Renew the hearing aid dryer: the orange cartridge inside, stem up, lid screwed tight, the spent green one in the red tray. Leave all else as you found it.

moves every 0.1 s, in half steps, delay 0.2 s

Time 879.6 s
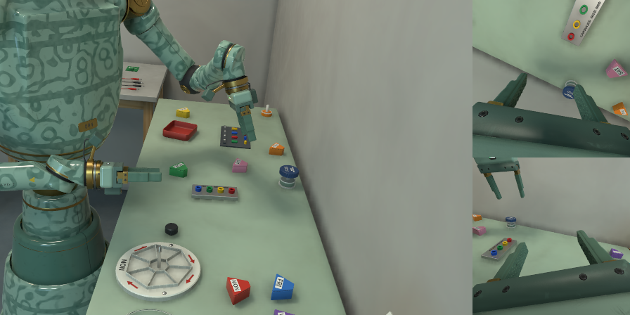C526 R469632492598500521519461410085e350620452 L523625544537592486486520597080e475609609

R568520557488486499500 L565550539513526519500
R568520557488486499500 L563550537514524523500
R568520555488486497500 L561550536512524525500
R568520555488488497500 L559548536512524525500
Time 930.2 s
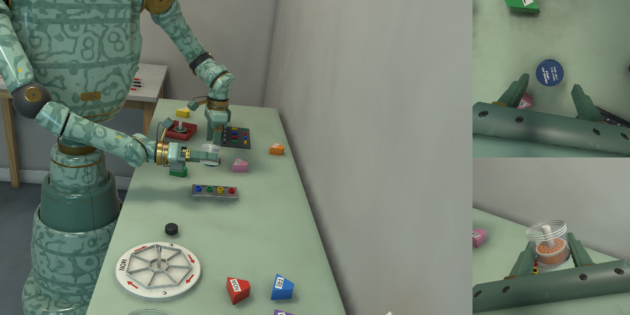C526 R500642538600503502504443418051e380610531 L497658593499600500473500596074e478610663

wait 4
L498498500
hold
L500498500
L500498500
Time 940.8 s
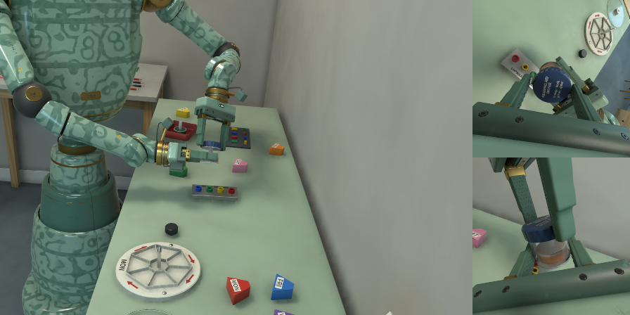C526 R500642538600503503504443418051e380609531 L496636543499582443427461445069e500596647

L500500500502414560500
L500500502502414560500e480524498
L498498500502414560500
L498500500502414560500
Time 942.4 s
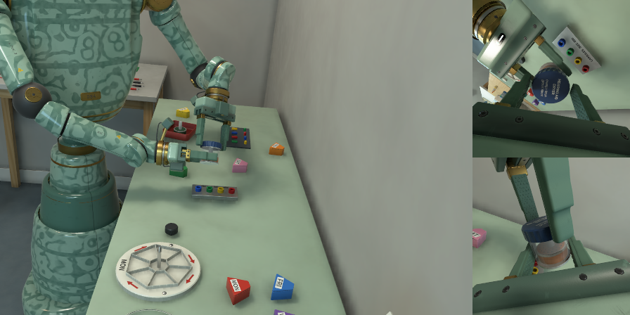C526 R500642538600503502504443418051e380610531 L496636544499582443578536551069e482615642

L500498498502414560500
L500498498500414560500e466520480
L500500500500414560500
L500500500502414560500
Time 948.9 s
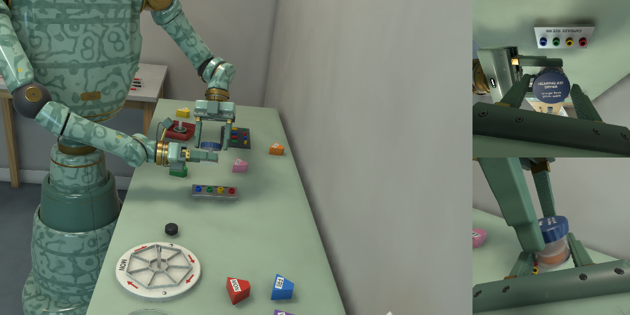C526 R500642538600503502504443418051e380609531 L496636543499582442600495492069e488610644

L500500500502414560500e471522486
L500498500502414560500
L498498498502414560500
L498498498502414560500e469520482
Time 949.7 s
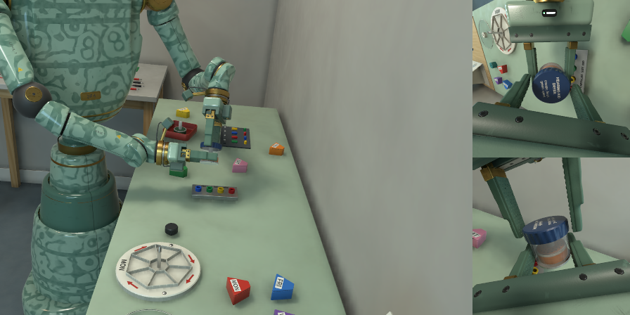C526 R500642538600503502504443418051e380609531 L496636543499582443512557581069e475619638

L498498498502418558500
L500498498502432548500
L500498500501446536460
L500500500500464524460e479508488
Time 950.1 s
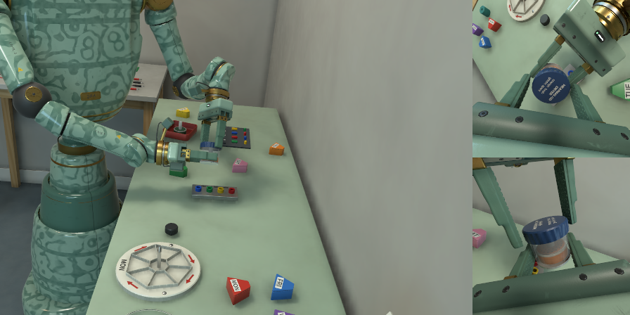C526 R500642538600503502504443418051e380609531 L496636543499582443442546567069e468623634

L498500500501480514460
L500498500500496502490
L500498500499510492490
L500500500499526482490
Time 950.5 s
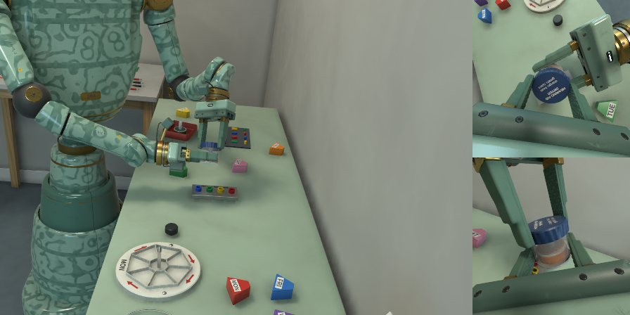C526 R500642538600503502504443418051e380609531 L496636543499582443422535551059e464624631

L500500500500542470500
L498500500499560458500
L500500500498572448500
L500500502498578444500e528488520
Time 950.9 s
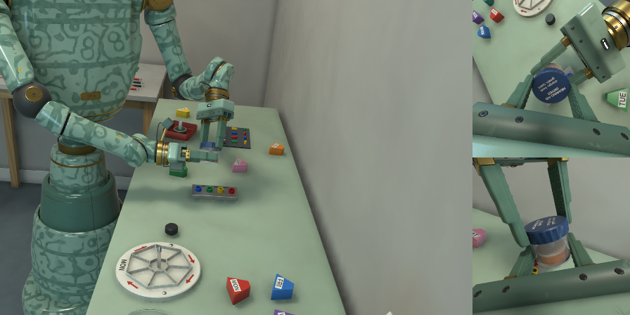C526 R500642538600503502503443418051e380609531 L496636543499582443442546567059e467623633

L500500502498580444500
L500500500498580444500
L500500500498580442500
L500500500498580442500e525484516
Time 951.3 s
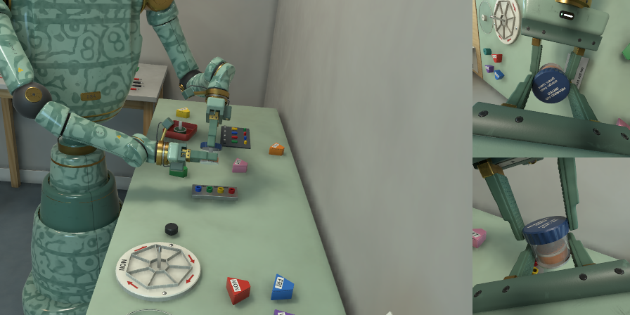C526 R500642538600503502504442418051e380610531 L496636543499582443509557582059e473620637

L500500500498582442500
L500500500498580444500
L500500502496580444500
L500500502496582444500e521482512
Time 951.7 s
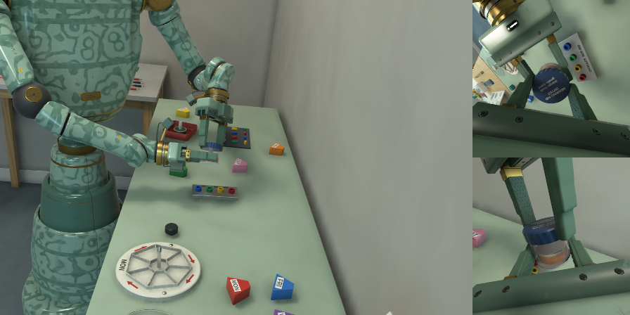C526 R500642538600503502504442418051e380610531 L496637543500582443573539556059e480616641

L498500500498580446500
L498500500499566454500
L498500500497552464500
L498498500499530480500
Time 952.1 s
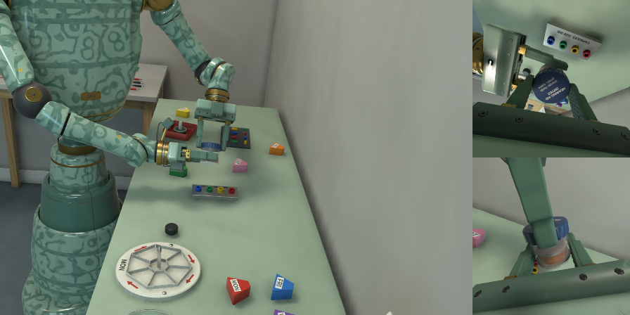C526 R500642538600503502503442418051e380610531 L496637543500582443600504505059e485612643

L498498500
hold
hold
R500498502500496502524
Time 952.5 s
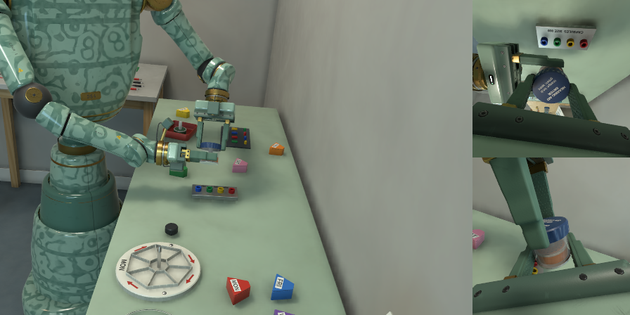C526 R500642538600502501502443418051e380610532 L496637543500582443599492489058e487610644

hold
hold
hold
R490500501500498502510 L500498500500492506500
R472500500 L500498500499478516500
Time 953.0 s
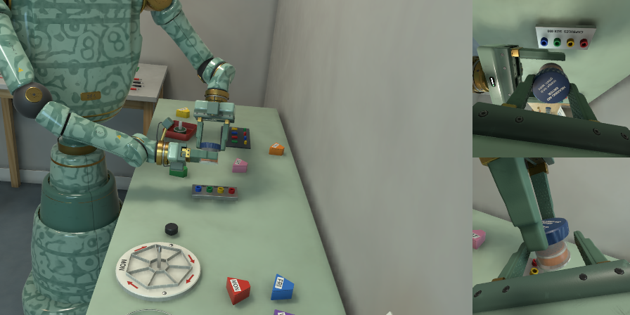C526 R500642538600502502503443418075e380610531 L496637543499582443599492487058e487610644

R448498498500500500500 L500498500500460528500e484514495
R425496496 L498498500501444538500
R422496498 L496498500501434546500
R438496499 L498498500502432548500
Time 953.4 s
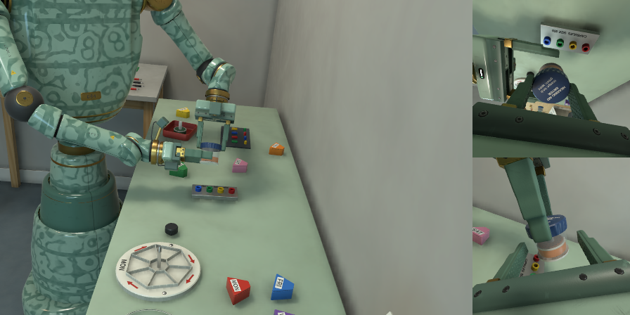C526 R494642538600503503504443418085e373613529 L496637543499582442600503502058e486612644

R462498501 L500500500503440542500e479516490
L500500500503450534500
L508500503504464524500
L523498510507480512500
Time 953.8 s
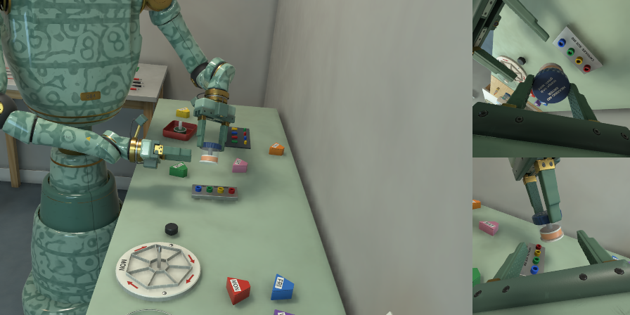C526 R481642538600503503504443418085e358617527 L496637543499582443582533546058e481615642

L548500520512486505500
L572502531520484504500e537476491
L591504537527480506500e545468485
L599504541529478506500e551462480
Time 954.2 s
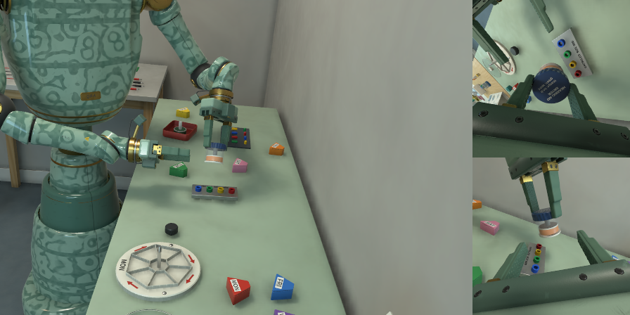C526 R481642538600503503504443418085e358617527 L501637545501585447567539563058e483614641

L603504542531478506500e551458478
L601502543531478506500e546458470
R498498500 L599500543531478506500e541458465
L599500543531478506500e537458459
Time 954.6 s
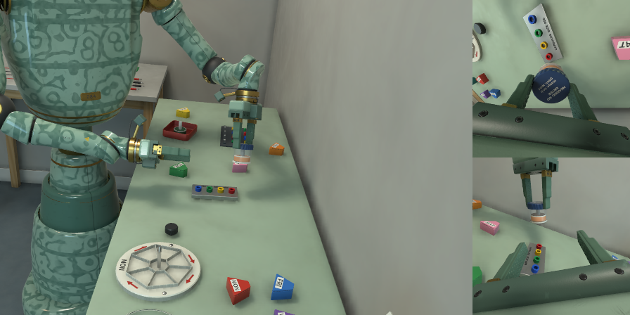C526 R481642538600503503504443418085e358618527 L521638553503594465554528579058e493607637

L599506543530478504500
L599512541528478504500
L581532534524482502500
L550560522516488501500
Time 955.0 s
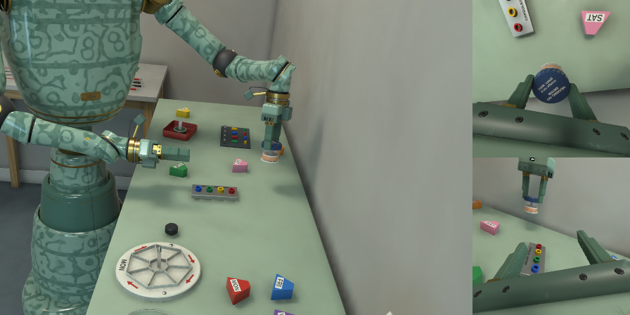C526 R481642538600503503504443418085e358618527 L543639562501599487539511591058e501598628

L523578510508494499500
L508580503
L502568500
L498548498
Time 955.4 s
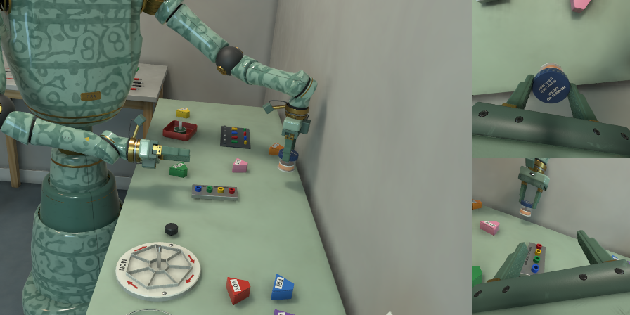C526 R481642538600503503504443418085e358618527 L555652568499600500529500596058e502594617

L498526498
L498512498500500498500
L498504500500500498520
hold
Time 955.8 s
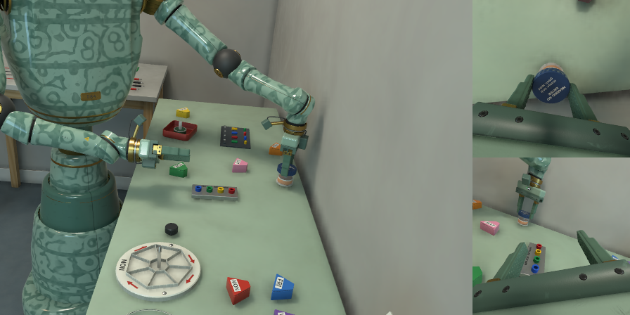C526 R481642538600503503504443418085e358618527 L555661568500600500530500596058e501595615

hold
hold
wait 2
L500482500
L498464500
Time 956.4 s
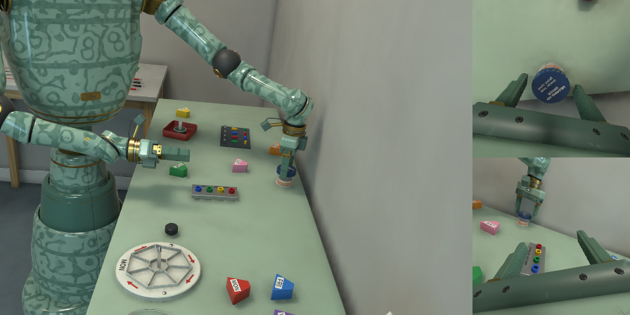C526 R481642538600503503504443418085e358618527 L555661568500600500530500596078e501595615

L496440502498500496500
L492428505493500488500
L487432509488500479500
L479448514484500473500
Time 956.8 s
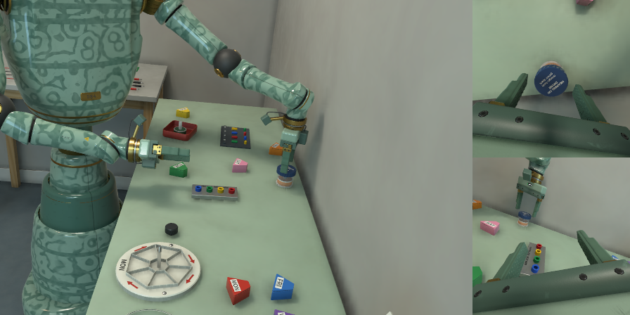C526 R481642538600503503504443418085e358618527 L555654568501600499530500596078e501596618

L475456514482500469500
L475460514482500469500
L475462514482500469500
L475464512482500469500
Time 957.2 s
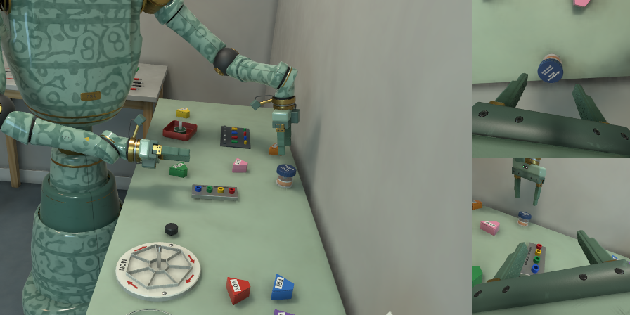C526 R481641538600503503504443418085e358618527 L551642570521597489530504595078e500599636

L479466510484500473500
L484474507489500481500
L492484505495500488500
hold
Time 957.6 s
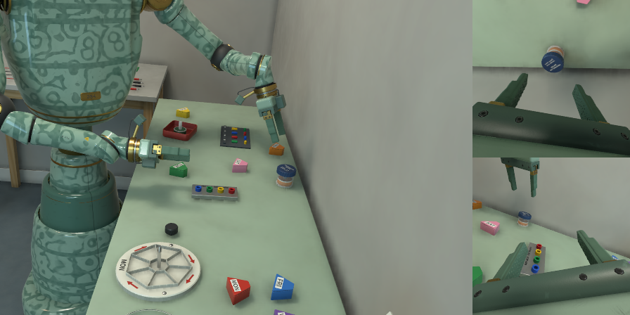C526 R481641538600503503504443418085e358618527 L546634572541588477532510594078e497599651

hold
hold
hold
hold
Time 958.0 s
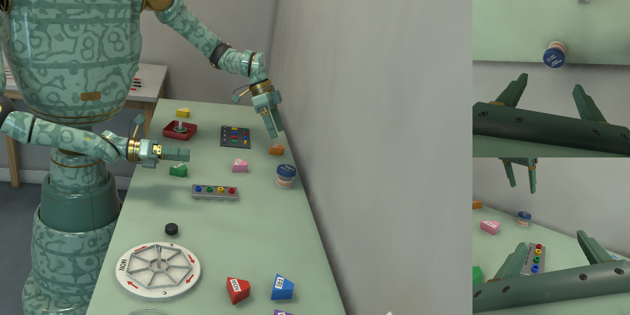C526 R481642538600503503504443418085e358618527 L545632573546585475532510594078e496599654

hold
hold
hold
hold
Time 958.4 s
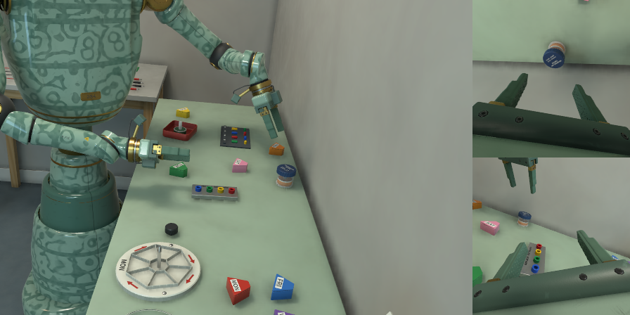C526 R481642538600503503504443418085e358618527 L545632573546585475532510594078e496599654

hold
hold
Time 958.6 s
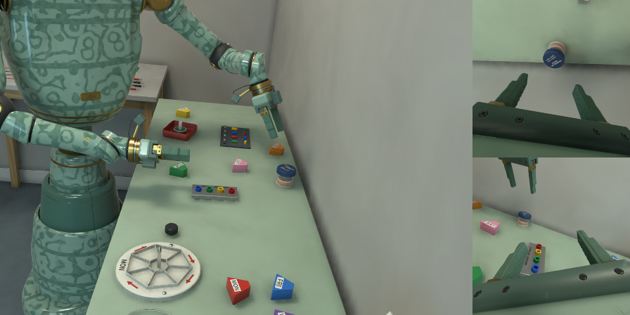C526 R481642538600503503504443418085e358618527 L545632573546585475532510594078e496599654

hold
hold
hold
hold
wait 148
done
